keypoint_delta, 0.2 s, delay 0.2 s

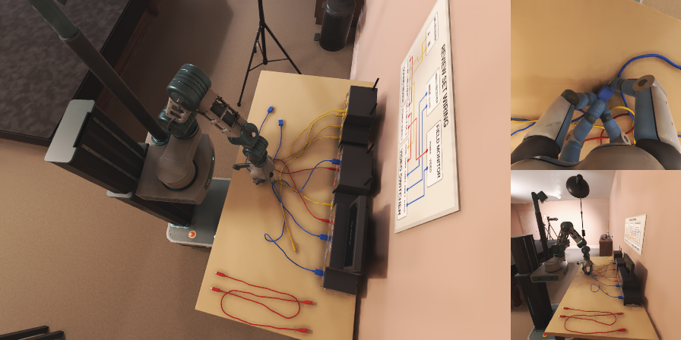R -63 1042 390, 5 100 -4, 64 0 77, 3, tips 0 -11 158, 47 0 158, 0 11 157, 7 0 143. Base. Camera 1064, -9 92 38, 100 10 0

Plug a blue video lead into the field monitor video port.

R500501500504499503498499496t500505498i499500499m500492496r500500501
